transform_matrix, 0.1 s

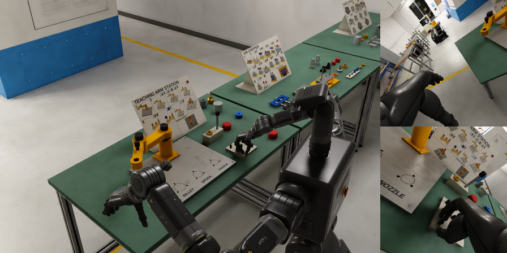R 469 -431 35, 0 0 -100, 99 -17 0, 22, tips 15 29 124, 24 65 125, 6 65 125, -10 40 66, -22 39 60. L 401 477 383, 0 0 -100, -100 1 0, 96, tips 15 12 123, 21 -106 124, 4 -106 125, -13 -107 122, -28 -104 102. Base. Camera -247 1076 1234, 48 -70 -53, -83 -55 -3
right matrix: 0.170 0.986 0.002 0.469 0.986 -0.170 0.002 -0.431 0.002 0.001 -1.000 0.035; gripper: 0.022; thumb: 0.015 0.029 0.124; index: 0.024 0.065 0.125; middle: 0.006 0.065 0.125; ring: -0.010 0.040 0.066; little: -0.022 0.039 0.060
left matrix: -0.007 -1.000 0.004 0.401 -1.000 0.007 0.004 0.477 -0.005 -0.004 -1.000 0.383; gripper: 0.096; thumb: 0.015 0.012 0.123; index: 0.021 -0.106 0.124; middle: 0.004 -0.106 0.125; ring: -0.013 -0.107 0.122; little: -0.028 -0.104 0.102
base: 0.000 0.000 0.000

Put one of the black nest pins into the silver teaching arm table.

right matrix: 0.169 0.986 0.003 0.469 0.986 -0.169 0.002 -0.431 0.002 0.002 -1.000 0.035; gripper: 0.020; thumb: 0.015 0.031 0.124; index: 0.024 0.063 0.125; middle: 0.006 0.063 0.126; little: -0.020 0.039 0.060
left matrix: -0.007 -1.000 0.003 0.401 -1.000 0.007 0.003 0.477 -0.003 -0.003 -1.000 0.383
